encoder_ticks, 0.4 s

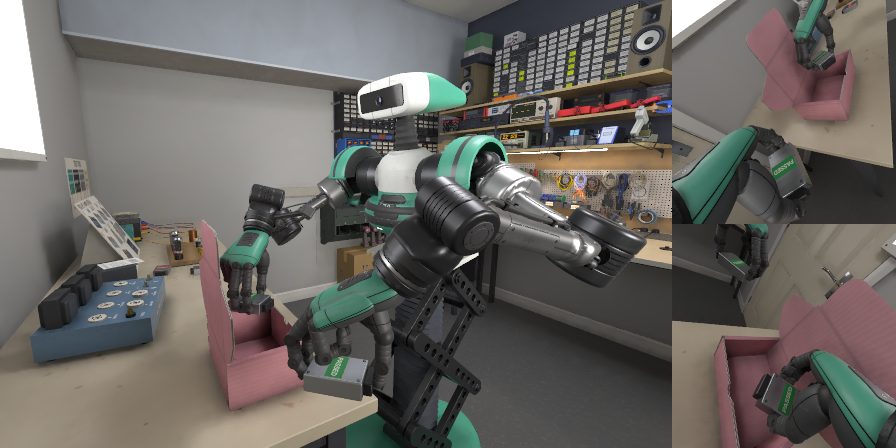R joints 61 20 -53 100 42 -78 22, 536 33 118, 2 1 -100, 80 60 3, 42, tips 15 17 124, 24 75 126, 6 74 125, -10 43 56, -22 42 51. L joints 53 60 -31 85 93 -75 -42, 556 337 138, 3 -3 -100, -61 80 -4, 72, tips 16 -5 124, 24 -92 125, 6 -92 125, -10 -42 56, -22 -42 51. Torso joints 232. Base. Camera 773 605 371, -61 -78 -17, -79 61 -1
2739,2277,1447,3183,2522,1157,2295,42,15,17,124,24,75,126,6,74,125,-10,43,56,-22,42,51,2651,2733,1697,3014,3108,1191,1568,72,16,-5,124,24,-92,125,6,-92,125,-10,-42,56,-22,-42,51,232,0,0,2048

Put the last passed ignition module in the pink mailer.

2721,2280,1439,3175,2509,1181,2291,27,17,47,116,22,59,123,6,59,121,-11,42,56,-22,41,51,2651,2734,1697,3015,3108,1191,1569,58,17,-35,120,23,-77,125,6,-76,123,-10,-43,56,-22,-42,51,232,0,0,2048
